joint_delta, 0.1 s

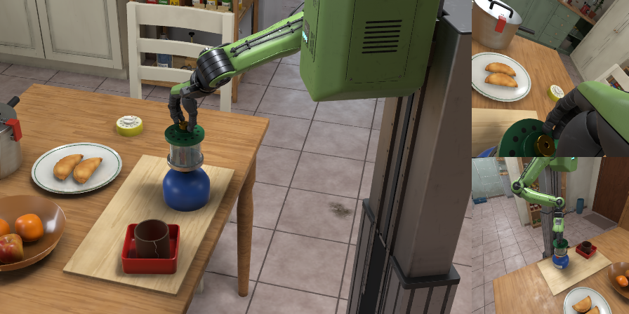R joints -31 47 118 -77 89, 307 -431 246, 1 -4 -100, 49 -87 4, 32, tips 15 23 124, 23 70 126, 6 70 125, -10 40 66. Torso joints 939. Base. Camera 395 953 1086, -13 -82 -56, -99 15 1

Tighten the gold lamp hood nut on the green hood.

R375638487752495500t500500500i500500500m500500500r500501500 B500500500
